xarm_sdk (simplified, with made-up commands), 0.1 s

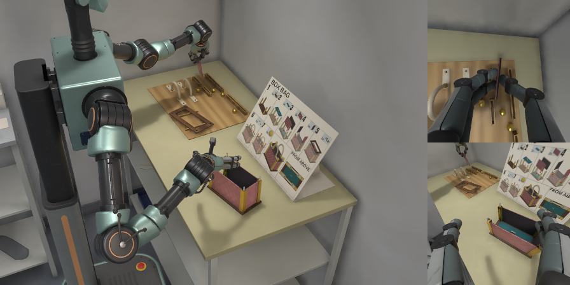R 412 -152 216, 50 71 -50, 82 -58 0, 126, tips 0 -75 146, 12 74 147, -12 74 147. L 613 649 145, 10 51 -85, 99 4 14, 0, tips 0 8 145, 12 -8 147, -12 -9 147. Base. Camera -24 -1297 1251, 27 73 -62, 94 -34 1
right.set_servo_cartesian([411.7, -151.8, 216.1, -179.5, -60.0, 54.2])
right.set_gripper_position(850)
right.move_thumb(0.0, -74.9, 145.6)
right.move_index(11.5, 73.7, 146.7)
right.move_middle(-11.5, 73.7, 146.7)
left.set_servo_cartesian([612.8, 648.9, 144.6, 171.0, -30.1, 96.7])
left.set_gripper_position(0)
left.move_thumb(0.0, 7.8, 144.9)
left.move_index(11.5, -8.1, 146.7)
left.move_middle(-11.5, -9.1, 146.6)
base.move(0.0, 0.0, 0.0)

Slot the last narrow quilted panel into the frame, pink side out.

right.set_servo_cartesian([411.6, -151.9, 216.2, -179.6, -60.1, 54.3])
left.set_servo_cartesian([607.8, 641.5, 150.2, 171.6, -29.7, 94.6])
left.move_thumb(0.0, 0.0, 141.3)
left.move_index(11.5, -0.8, 143.8)
left.move_middle(-11.5, -2.8, 144.2)
base.move(0.1, 0.0, 0.0)
